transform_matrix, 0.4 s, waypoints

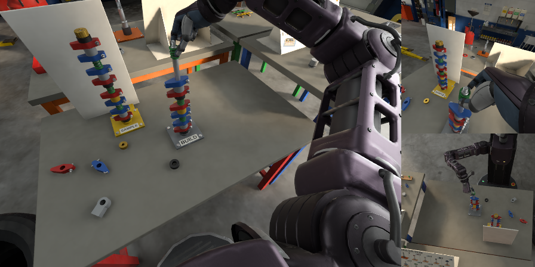R 523 -182 1061, 0 50 -87, 100 0 0, 9, tips 13 24 104, 13 53 105, 5 38 53, -8 36 47, -18 35 43. Base. Head -28 52. Camera 117 -38 1266, 54 -29 -79, -47 -88 0
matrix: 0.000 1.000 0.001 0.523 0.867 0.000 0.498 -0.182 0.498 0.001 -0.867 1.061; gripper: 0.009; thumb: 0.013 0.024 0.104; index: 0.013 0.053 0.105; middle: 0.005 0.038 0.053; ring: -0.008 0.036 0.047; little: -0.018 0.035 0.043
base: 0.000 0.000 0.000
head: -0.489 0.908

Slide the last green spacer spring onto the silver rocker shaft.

matrix: 0.000 1.000 0.000 0.523 0.868 0.000 0.496 -0.182 0.496 -0.001 -0.868 1.002; gripper: 0.000; thumb: 0.015 0.045 0.097; index: 0.016 0.034 0.098
head: -0.488 0.908
